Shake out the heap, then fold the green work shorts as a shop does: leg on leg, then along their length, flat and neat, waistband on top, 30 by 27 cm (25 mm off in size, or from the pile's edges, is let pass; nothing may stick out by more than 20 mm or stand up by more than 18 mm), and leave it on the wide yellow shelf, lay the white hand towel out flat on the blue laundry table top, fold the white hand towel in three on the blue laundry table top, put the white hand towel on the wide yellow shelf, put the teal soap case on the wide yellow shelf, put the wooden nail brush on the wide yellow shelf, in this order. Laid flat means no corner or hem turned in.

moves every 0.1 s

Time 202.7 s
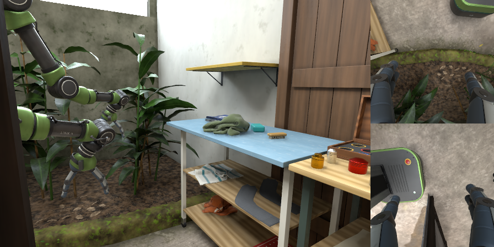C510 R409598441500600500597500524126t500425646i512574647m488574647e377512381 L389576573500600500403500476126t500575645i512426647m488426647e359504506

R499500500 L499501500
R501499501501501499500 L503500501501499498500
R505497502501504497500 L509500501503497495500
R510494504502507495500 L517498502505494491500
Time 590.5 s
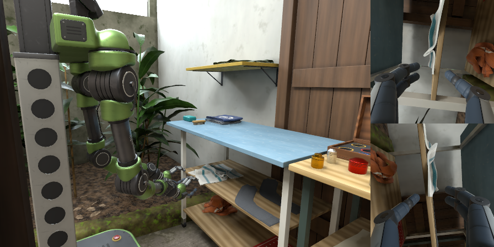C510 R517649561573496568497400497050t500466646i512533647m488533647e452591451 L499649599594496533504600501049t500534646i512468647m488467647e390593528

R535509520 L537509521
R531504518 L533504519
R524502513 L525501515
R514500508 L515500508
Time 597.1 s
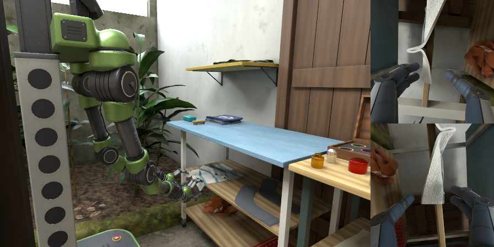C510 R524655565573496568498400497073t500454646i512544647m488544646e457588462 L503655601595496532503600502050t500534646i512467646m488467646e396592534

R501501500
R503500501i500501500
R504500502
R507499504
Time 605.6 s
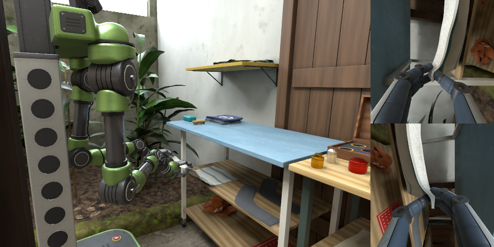C510 R507615543579511560509401506000t500492646i512504647m488506647e444589427 L478615592592510539491599496000t500504646i512493648m488494647e370587508

R499473499e500475500 L500473499e500475500
R500470499e500474500 L499470499e500474500
R500468499e500474500 L499468499e500474500
R500470499e500474500 L499469499e500474500
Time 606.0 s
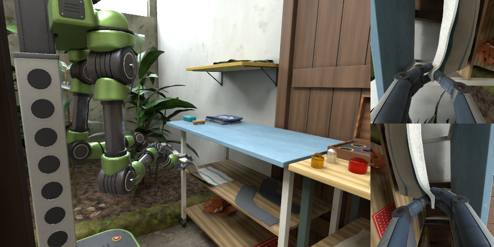C510 R507604543579511560509401506000t500492646i512504647m488506647e444580427 L478605592592510539491599496000t500504646i512493648m488494647e370578508

R499473500e500474500 L500472499e500474500
R499473500e500474500 L500473499e500474500
R499473500e500474500 L500473500e500474500
R500473499e500474500 L499473500e500474500
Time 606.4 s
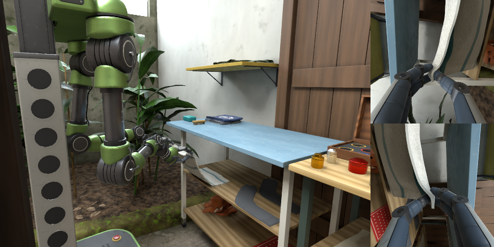C510 R507595543579511560509401506000t500492646i512504647m488506647e444571427 L479595592592510539491599496000t500504646i512493648m488494647e370569508

R500475499e500474500 L499474500e500474500
R500474499e500474500 L499474499e500474500
R499473499e500474500 L500473499e500474500
R499473499e500474500 L500474499e500474500
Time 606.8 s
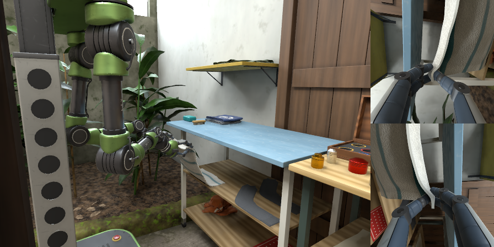C510 R507585543579511560509401506000t500492646i512504647m488506647e444562427 L478585592592510539491599496000t500504646i512493648m488494647e370560508

R499473499e500474500 L500473499e500474500
R499474499e500474500 L499474499e500474500
R500474500e500474500 L499474499e500474500
R500473500e500474500 L499473499e500474500
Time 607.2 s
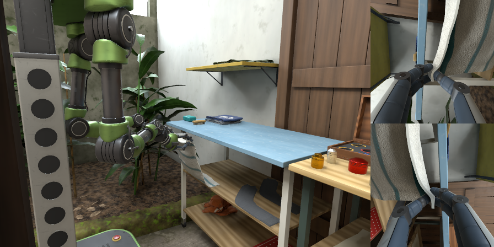C510 R507576543579511560509401506000t500492646i512504647m488506647e444552427 L478576592592510539491599496000t500504646i512493648m488494647e370551508

R500473500e500474500 L500473499e500474500
R499474499e500474500 L500473499e500474500
R499473499e500474500 L499473499e500474500
R499473499e500474500 L499473500e500474500
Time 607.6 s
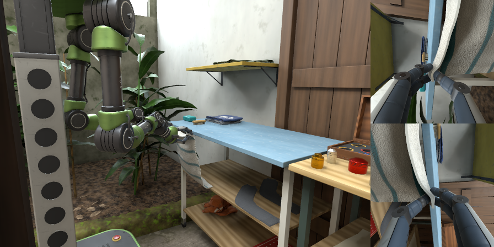C510 R507566543579511560509401506000t500492646i512504647m488506647e444543427 L478566592592510539491599496000t500504646i512493648m488494647e370541508

R499474499e500474500 L499474500e500474500
R499473499e500474500 L500473499e500474500
R500474499e500474500 L500474499e500474500
R500473499e500474500 L499472499e500474500
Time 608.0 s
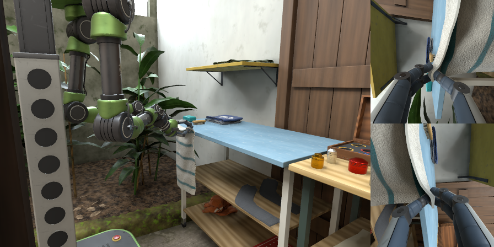C510 R507557543579511560509401506000t500492646i512504647m488506647e444534427 L479557592592510539491599496000t500504646i512493648m488494647e370532508

R500473499e500474500 L499472499e500474500
R499474499e500474500 L499473499e500474500
R499474499e500474500 L500474499e500474500
R499474499e500474500 L500475499e500474500
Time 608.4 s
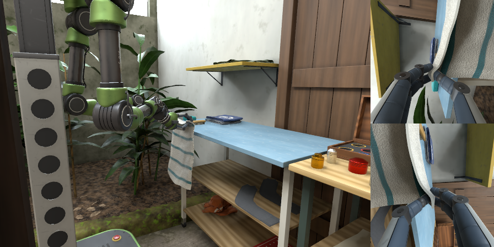C510 R507548543579511560509401506000t500492646i512504647m488506647e444525427 L479548592592510539491599496000t500504646i512493648m488494647e370523508

R499472499e500474500 L499473499e500474500
R499473499e500474500 L499473499e500474500
R499473499e500474500 L499473499e500474500
R500474499e500474500 L499473499e500474500
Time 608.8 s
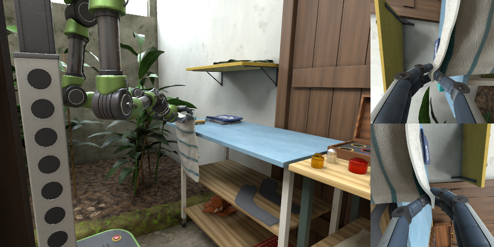C510 R507539543579511560509401506000t500492646i512504647m488506647e444516427 L478539592592510539491599496000t500504646i512493648m488494647e370514508

R500473499e500474500 L499473499e500474500
R500473499e500474500 L499473500e500474500
R499473499e500474500 L500474499e500474500
R499474499e500474500 L500474499e500474501
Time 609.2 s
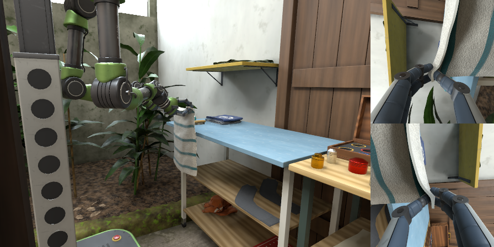C510 R507530543579511560509401506000t500492646i512504647m488506647e444507427 L479530592592510539491599496000t500504646i512493648m488494647e370505508

R499476499e500474500 L500475499e500474500
R499479499e500474500 L499478499e500474500
R499482499e500478500 L499482499e500478500
R499486499e500484500 L499487499e500484500
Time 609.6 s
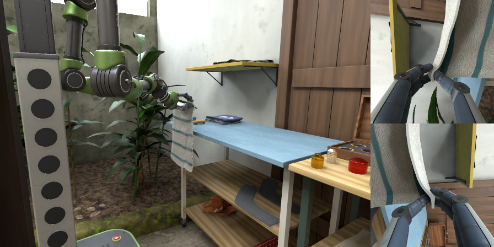C510 R507523543579511560509401506000t500492646i512504647m488506647e444498427 L479523592592510538491599496000t500504646i512493648m488494647e370496508

R500490499e500491500 L499491499e500491500
Re500496500 Le500496500
hold
R499498500
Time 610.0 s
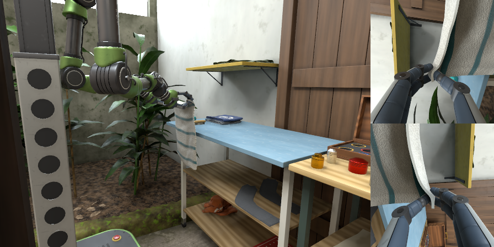C510 R507521543579511560509401506000t500492646i512504647m488506647e444495427 L478521592592510539491599496000t500504646i512493648m488494647e370493508

hold
L499498499
hold
hold
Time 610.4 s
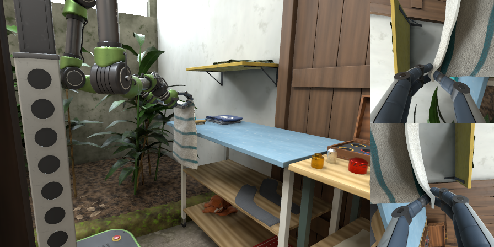C510 R507521544579511560509401506000t500492646i512504647m488506647e444495427 L478521592592510539491599496000t500504646i512493648m488494647e370493508

hold
hold
hold
hold
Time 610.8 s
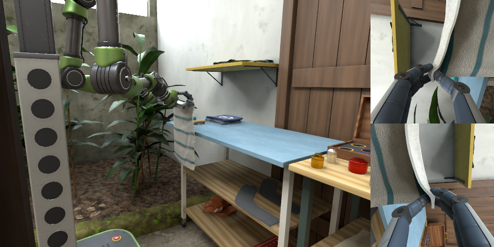C510 R507521544579511560509401506000t500492646i512504647m488506647e444495427 L478521592592510539491599496000t500504646i512493648m488494647e370493508

hold
hold
hold
hold
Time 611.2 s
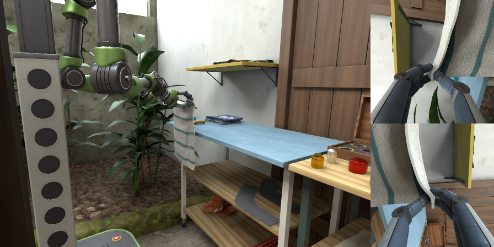C510 R507521544579511560509401506000t500492646i512504647m488506647e444495427 L478521592592510539491599496000t500504646i512493648m488494647e370493508

hold
hold
hold
hold
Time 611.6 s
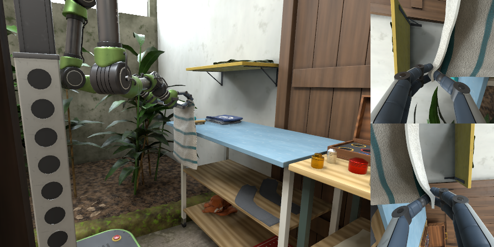C510 R507521544579511560509401506000t500492646i512504647m488506647e444495427 L478521592592510539491599496000t500504646i512493648m488494647e370493508

hold
hold
hold
hold
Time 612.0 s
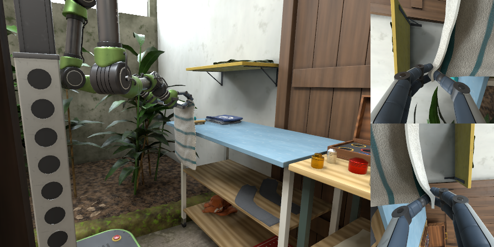C510 R507521544579511560509401506000t500492646i512504647m488506647e444495427 L478521592592510539491599496000t500504646i512493648m488494647e370493508

hold
hold
hold
hold
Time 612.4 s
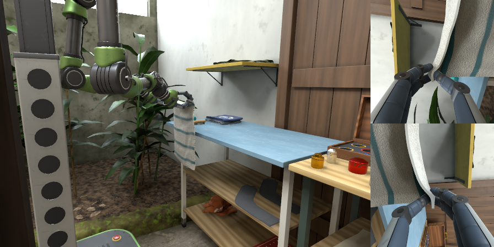C510 R507521544579511560509401506000t500492646i512504647m488506647e444495427 L478521592592510539491599496000t500504646i512493648m488494647e370493508

hold
hold
hold
hold
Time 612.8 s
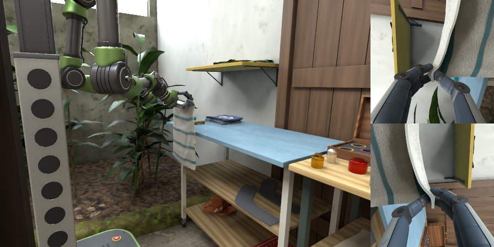C510 R507521544579511560509401506000t500492646i512504647m488506647e444495427 L478521592592510539491599496000t500504646i512493648m488494647e370493508

hold
hold
hold
B500499499
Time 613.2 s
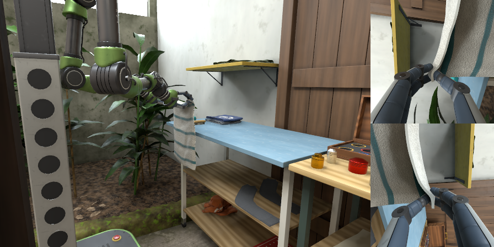C510 R507521544579511560509401506000t500492646i512504647m488506647e444495427 L478521592592510539491599496000t500504646i512493648m488494647e370493508

B498494489
B495485472
B492476455
B491471445
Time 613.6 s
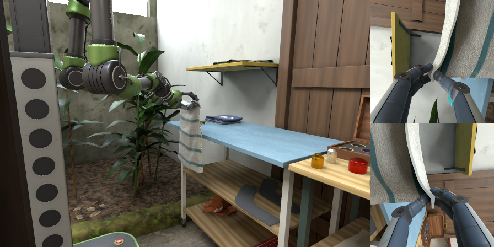C510 R515521526585511552509401506000t500492646i512504647m488506647e443495418 L492521577595510529491599496000t500504646i512493648m488494647e375493504

R501499494 Lm500521489 B490471445
B492476454
B495485471
hold
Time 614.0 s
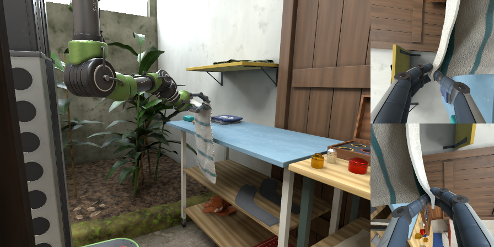C510 R525521500590511542510401504000t500492646i512504647m488506647e439495402 L507520554598510518490599499000t500504646i512493647m488494647e383493496

Rt500527484 L498501507499500500500
L499501505
hold
hold
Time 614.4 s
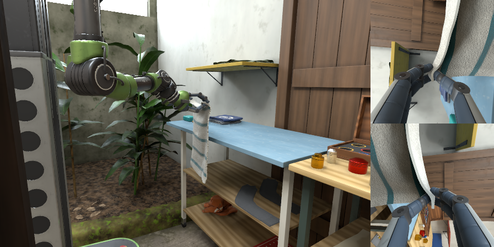C510 R524521504590511542510401505000t500492646i512504647m488506647e439495402 L507521557598510519490599497000t500504646i512493647m488494647e383493497

hold
hold
hold
hold
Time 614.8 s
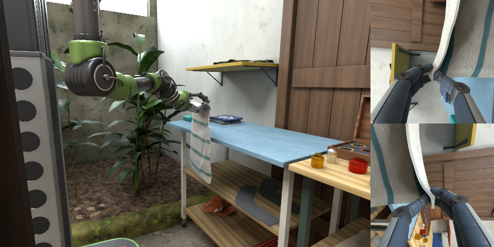C510 R524521502590511542510401504000t500492646i512504647m488506647e439495402 L507521556598510519490599498000t500504646i512493647m488494647e383493497

hold
hold
R499500498 L499500498
R499506498e500506500 L499505498e500506500
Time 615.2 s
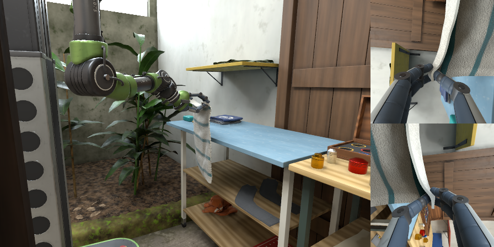C510 R524521503590511542510401504000t500492646i512504647m488506647e439495402 L507521556598510519490599498000t500504646i512493648m488494647e383493497

R499514499e500515500 L499514499e500515500
R499523499e500523500 L499523499e500523500
R499529500e500526500 L499529500e500526500
R499530500e500526500 L499529500e500526500
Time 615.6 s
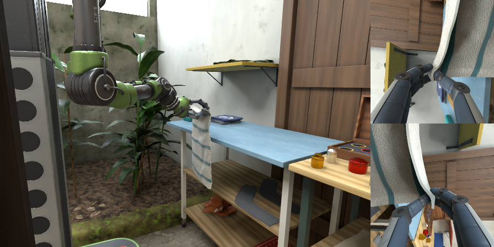C510 R524530503590511542510401504000t500492646i512504647m488506647e439502402 L507530556598510519490599498000t500504646i512493648m488494647e383500497

R499528499e500526500 L499527499e500526500
R499525499e500526500 L499525499e500526500
R499525499e500526500 L499525499e500526500
R499522499e500526500 L499522499e500526500
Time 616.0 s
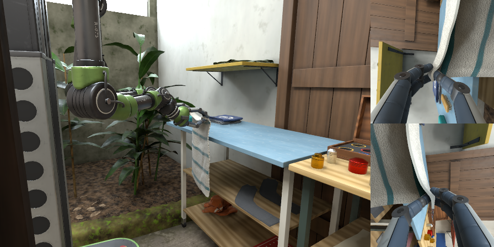C510 R524539503590511542510401504000t500492646i512504647m488506647e439511402 L507539556598510519490599498000t500504646i512493647m488494647e383509497

R499515500e500523500 L499516499e500523500
hold
R499501499 L499501499
hold
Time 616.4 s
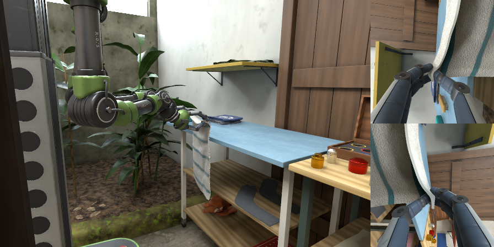C510 R524542503590511542510401504000t500492646i512504647m488506647e439517402 L507542556598510519490599498000t500504646i512493647m488494647e383515497

hold
hold
L500500500
hold
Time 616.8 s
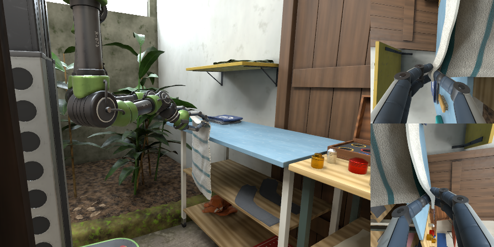C510 R524542503590511542510401504000t500492646i512504647m488506647e439517402 L507542556598510519490599498000t500504646i512493648m488494647e383515497

hold
hold
R504501492500499501500 L502500492500499501500
R511502484499498502500 L506502483500498502500
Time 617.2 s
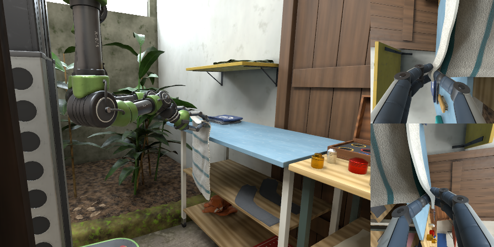C510 R525543501590511542511401505000t500492646i512504647m488506647e438517402 L507542555597511519489599497000t500504646i512493647m488494647e383515497

R519504472498496503500 L511503471499496503500
R524505464498495503500 L514505462499495504500
R528506459497495504500 L516506457498495505500
R529506458497495504500 L517506456498495505500
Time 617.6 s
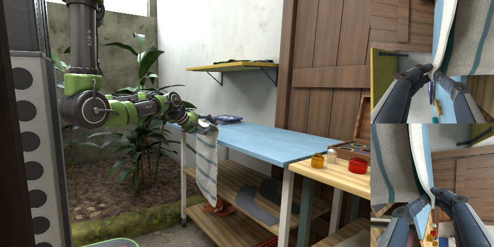C510 R534545489587517547515401508000t500492646i512504647m488506647e434516398 L512545542595517525484599495000t500504646i512493647m488494647e380515500

R529506458497495505500 L518506456498495505500
R529507458497495505500 L518506457498494505500
R529507458497494505500 L518507457498494506500
R529507458497494504500 L517507457498494506500
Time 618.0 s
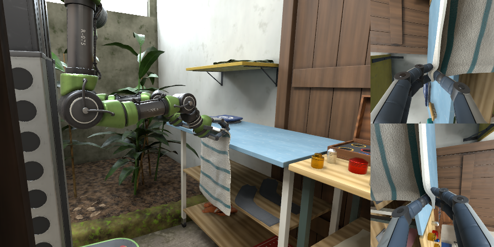C510 R543547477582523552519403512000t500492646i512504647m488506647e431516398 L518547529593522530479597492000t500504646i512493647m488494647e384516506

R529506458497495504500 L518506456499495506500
R529506459497495504500 L517506457499495505500
R524505465497496504500 L514505464499496504500
R518504473498497503500 L510504473498496504500
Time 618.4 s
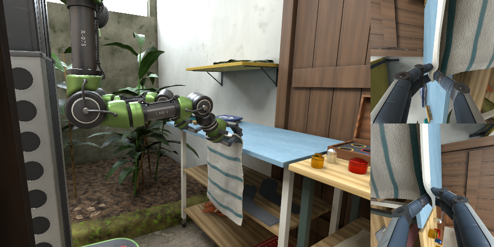C510 R554550462577530557524404518000t500493646i512504647m488506647e434516402 L525550513589529536473596489000t500504646i512493648m488494647e394517508

R510501484m500479489 L505503485
R505500492
hold
hold
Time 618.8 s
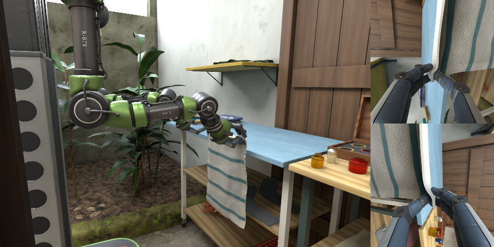C510 R556550459576530557524405518000t500493646i512504647m488506647e435517404 L526550510588531537472595488000t500504646i512493648m488494647e397517508

hold
hold
hold
hold
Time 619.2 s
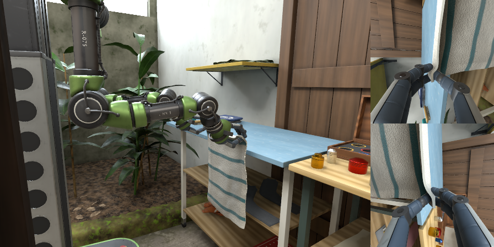C510 R556550459576530557524405518000t500493646i512504647m488506647e435517404 L526550510588531537471595488000t500504646i512493648m488494647e397517508

hold
hold
hold
hold
hold
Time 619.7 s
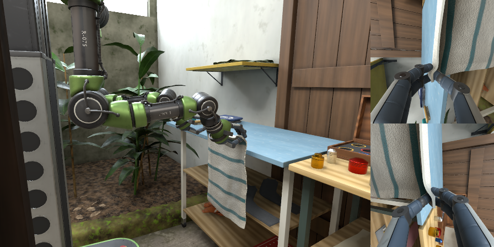C510 R556550459576530557524405518000t500493646i512504647m488506647e435517404 L526550510588531537471595488000t500504646i512493648m488494647e397517508

hold
hold
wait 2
B502500500
B509501500
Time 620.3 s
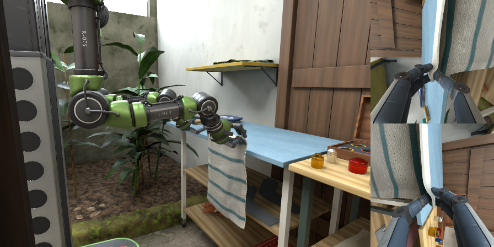C510 R556550459576530557524405518000t500493646i512504647m488506647e436517404 L526550510588531537472595488000t500504646i512493648m488494647e398517508

B519503500
L501501503500500500500 B529504500
R502502502499500501500 B537505500
B545506500
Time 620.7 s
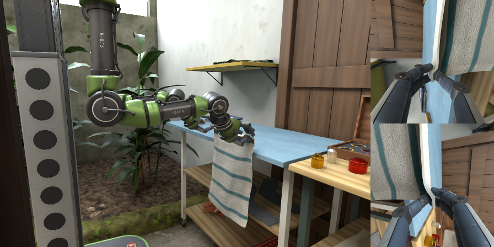C510 R567550465576531557525405518000t500493646i512504647m488506647e445517409 L538550517588531537472595488000t500504646i512493648m488494647e407517513

R501500501 B552507500
L499500503 B556508500
B559509500
B560509500
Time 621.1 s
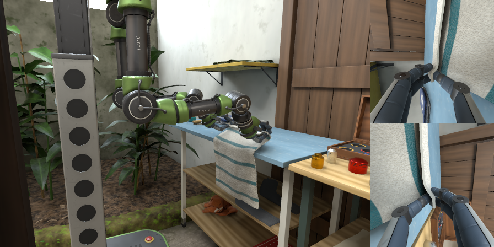C510 R589550478576531557525405519000t500493646i512504647m488506647e466517421 L559550529588531537472595488000t500504646i512493648m488494647e428517525

B561509500
B559508500
B555508500
B550507500
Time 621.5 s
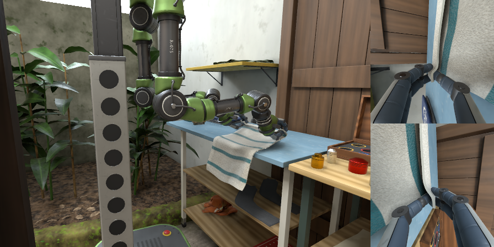C510 R611551491576532557525405519000t500493646i512504647m488506647e488517434 L581550542588531537471595488000t500504646i512493648m488494647e450517538

B544506500
B537505500
B528504500
B518503500
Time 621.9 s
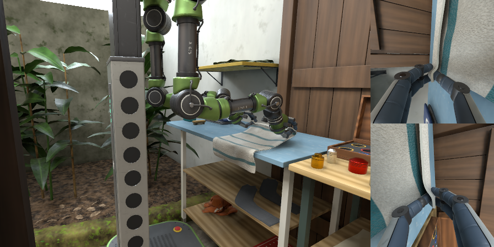C510 R624550498576531557525405519000t500493646i512504647m488506647e502517442 L594550549588531537472595488000t500504646i512493648m488494647e464517547

B508501500
hold
hold
hold
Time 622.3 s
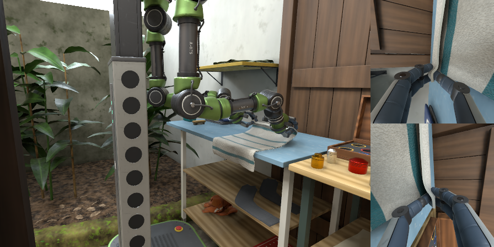C510 R624550498576531557525405519000t500493646i512504647m488506647e504517443 L594550549588530537472595488000t500504646i512493648m488494647e466517548

hold
hold
hold
hold
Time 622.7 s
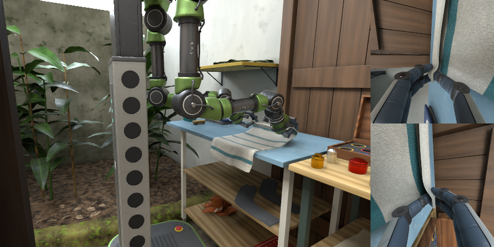C510 R625550499576531557525405519000t500493646i512504647m488506647e504517443 L595550550588531537472595488000t500504646i512493648m488494647e466517547

hold
hold
hold
hold
